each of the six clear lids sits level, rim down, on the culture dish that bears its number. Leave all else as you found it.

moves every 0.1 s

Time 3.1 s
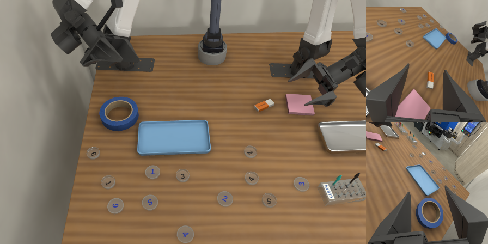C551 R466640416561540432456446428075 L578651396416545471456472585075

R500500500500500500478
R499500495499498503500
R499499487497496508500
R497500476494493516500
R495500465491490522500
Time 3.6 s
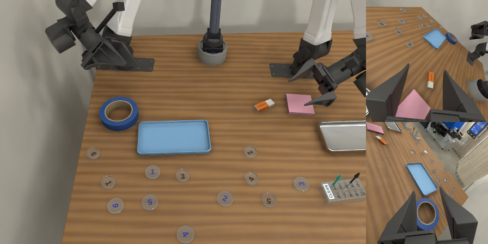C551 R466641411561545434468438428053 L578651396416545471456472585075

R494503455491487526500
R494506446492484529500
R494507441491483532500
R495508440489482534500
R496507441487481535500
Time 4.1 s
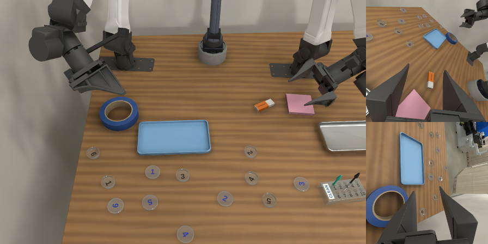C551 R463644386551563441520425437053 L578651396416545471456472585075

R498508442488481535500
R498509441489480535500
R498510442489480535500
R498511441489481535500
R499512442489482534500
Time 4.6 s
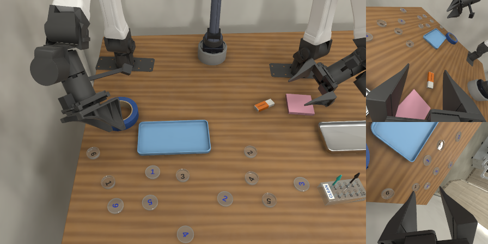C551 R461648359529576442573443462053 L578651396416545471456472585075

R499514441489481534500
R499516441489481534500
R500520442489482533500
R501523446490483531500
R501527457492486526500
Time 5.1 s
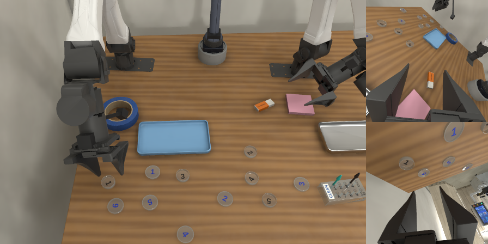C551 R460657334506576435599486493053 L578651396416545471456472585075

R500529468495489519500
R500526481497493512500
R501520489499496506500
R501512494499498503500
R501509498
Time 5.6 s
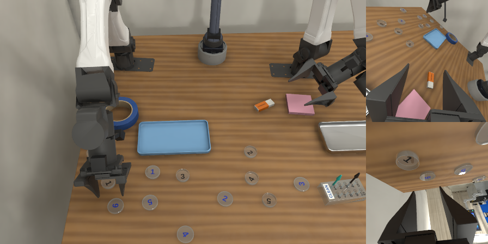C551 R460665328501574432600500501053 L578651396416545471456472585075

hold
hold
R501510502502500501500
R502512501502501501500
R503515499501503500500
R503519497500504499500
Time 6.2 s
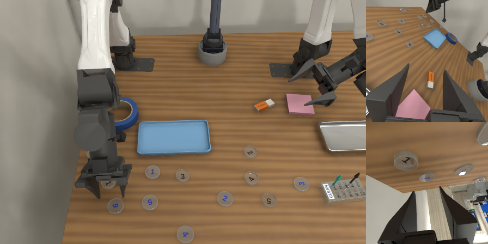C551 R460666327500574432600500500053 L578651396416545471456472585075

R504522496500505499500
R503524497
R503524499501502500500
R502521501
R502518502501501500500
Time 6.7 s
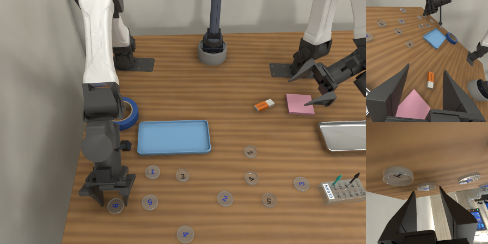C551 R461673325498573432600499496053 L578651396416545470456472585075

hold
R501511502
hold
R501510503502500501483
R501510503
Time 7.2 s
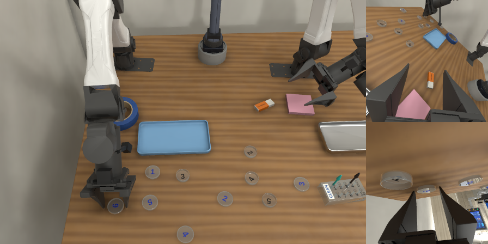C551 R462674325498572431600499496042 L578651396416545471456472585075

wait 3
R500510503502501500496
hold
hold
R500493500500500501500
R498477500498500501500
R492467509494500502500
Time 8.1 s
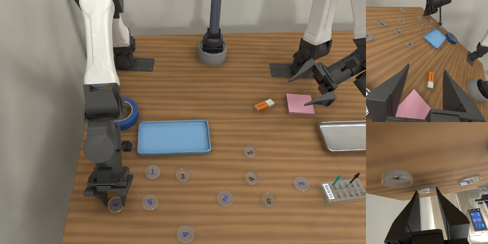C551 R461672326497573431600499495038 L578651396416545471456472585075

R486462520490499504500
R480465534485498506500
R476472542484498508500
R474484549489498509500
R474494552496497510500
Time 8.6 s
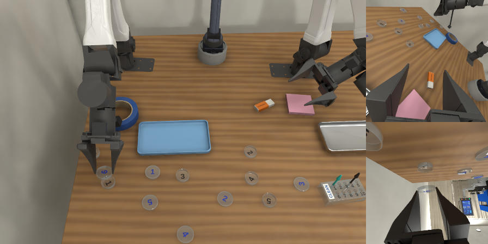C551 R453661343493559419600509499038 L578651396416545471456472585075

R475504553503496510500
R477510551509496509500
R481513542511496507500
R486515532511497505500
R491517520508498502500
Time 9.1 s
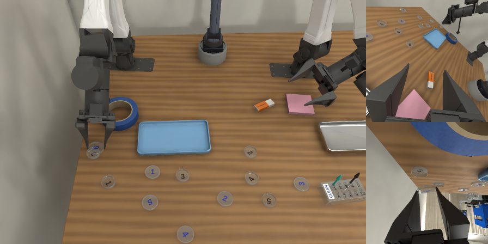C551 R444666362490568427598521506038 L578651396416545471456472585075

R495518513506499501500
R498513507
R499509504
hold
hold
R496509501502499500500
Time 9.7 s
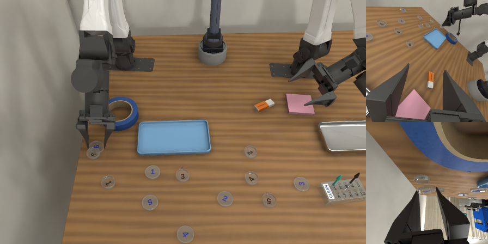C551 R443668364490570429598521507038 L578651396416545471456472585075

R493512499
R492514500
R495512501502500500500
R496510501
R495509500501499499500
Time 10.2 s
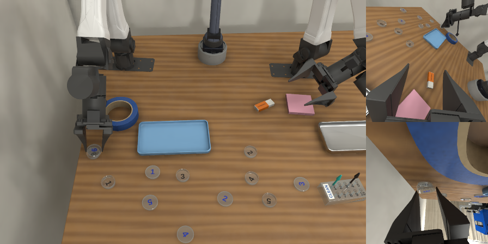C551 R441672364490572431598520508038 L578651396416545471456472585075

R494506498501500495500
R495504497501500490500
R497504497502500486500
R498505498503500484500
R499505499503500488500
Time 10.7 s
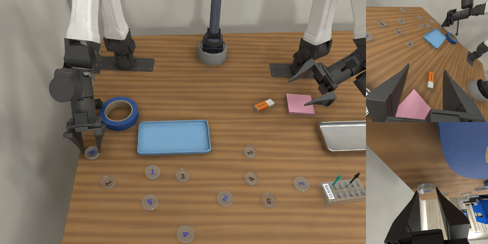C551 R439673362504573431600503508038 L578651396416545471456472585075

hold
hold
R499503501502501499500
R499503501502501499515
hold
hold
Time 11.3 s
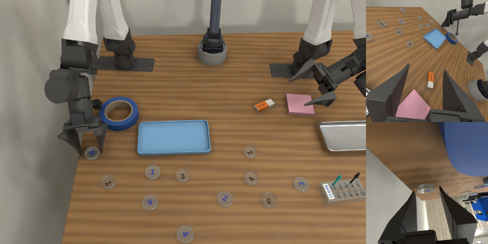C551 R439674362505573431600501509053 L578651396416545470456472585075

hold
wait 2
R501491499500500499500
R505479497497500500500
R515473496493500499500
R526473494488499498500
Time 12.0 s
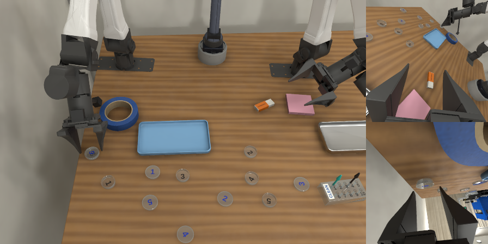C551 R441669362506571430600500509053 L578651396416545471456472585075

R541478490485498497500
R550486488486497496500
R555494484491497497500
R556500481
R556508482503498500500
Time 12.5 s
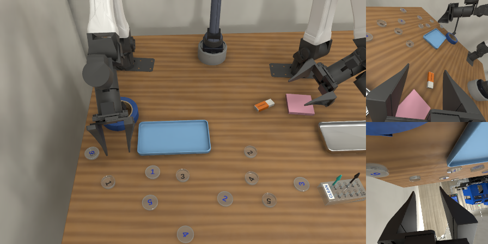C551 R463663355512557419599498513053 L578651396416545470456472585075

R554511482508498501500
R546512485510498502500
R535514488509498503500
R522514493
R512511496504499501500
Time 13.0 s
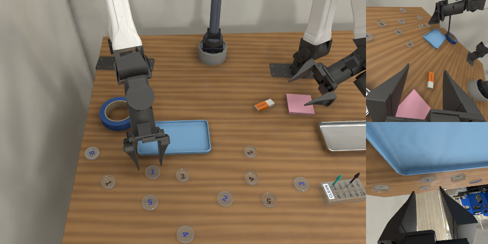C551 R482669348513566426599499516053 L578651396416545470456472585075

R505507499
hold
R501502498
hold
hold
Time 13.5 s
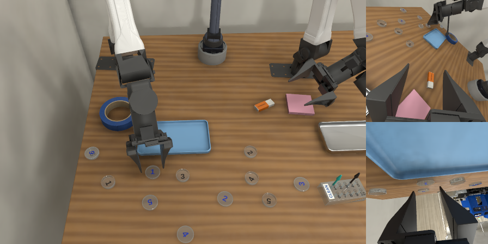C551 R483670348513568427599499517053 L578651396416545471456472585075

R500505499502501500500
R499509498503501499500
R500511498503501499500
R500512498
R499512499502501500500
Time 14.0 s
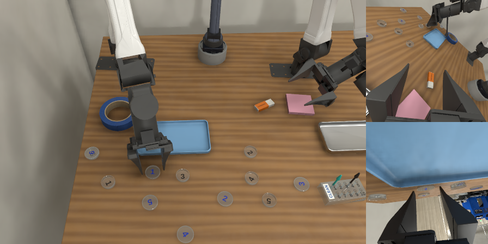C551 R483673348513570429599498516053 L578651396416545470456472585075

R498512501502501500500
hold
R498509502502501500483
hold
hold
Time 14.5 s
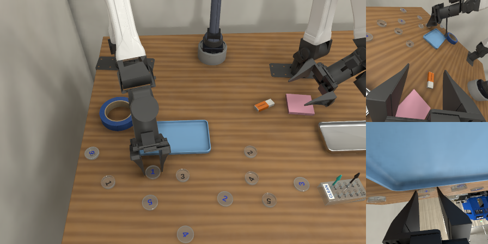C551 R483674348513570430599498516038 L578651396416545470456472585075

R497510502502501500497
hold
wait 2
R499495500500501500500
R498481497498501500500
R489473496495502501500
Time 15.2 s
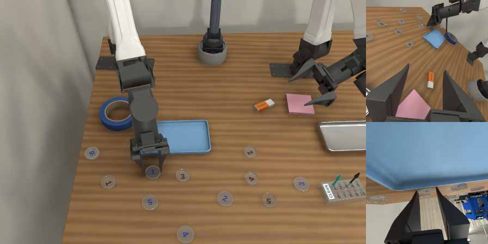C551 R482673348512570430599498515038 L578651396416545471456472585075

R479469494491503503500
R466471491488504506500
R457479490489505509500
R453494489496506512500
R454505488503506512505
